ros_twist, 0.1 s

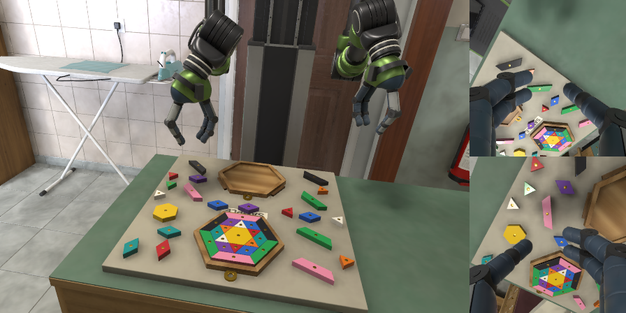R 504 -179 1009, 0 0 -100, -66 75 0, 34, tips 0 -26 145, 12 25 146, -12 25 146. L 424 232 1059, 0 0 -100, 85 52 0, 35, tips 0 27 146, 12 -25 146, -12 -25 146. Base. Camera 1164 6 1307, -89 -11 -45, -15 99 5

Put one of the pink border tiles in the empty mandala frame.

right_twist: {linear: {x: 0.003, y: -0.003, z: -0.092}, angular: {x: 0.00, y: 0.00, z: 0.00}}
right_gripper: {position: 0.034}
right_thumb: {thumb_x: 0.000, thumb_y: 0.000, thumb_z: 0.000}
right_index: {index_x: 0.000, index_y: 0.000, index_z: 0.000}
right_middle: {middle_x: 0.000, middle_y: 0.000, middle_z: 0.000}
left_twist: {linear: {x: 0.001, y: 0.001, z: -0.092}, angular: {x: 0.00, y: 0.00, z: 0.00}}
left_gripper: {position: 0.035}
left_thumb: {thumb_x: 0.000, thumb_y: 0.000, thumb_z: 0.000}
left_index: {index_x: 0.000, index_y: 0.000, index_z: 0.000}
left_middle: {middle_x: 0.000, middle_y: 0.000, middle_z: 0.000}
cmd_vel: {linear: {x: 0.000, y: 0.000}, angular: {z: 0.00}}
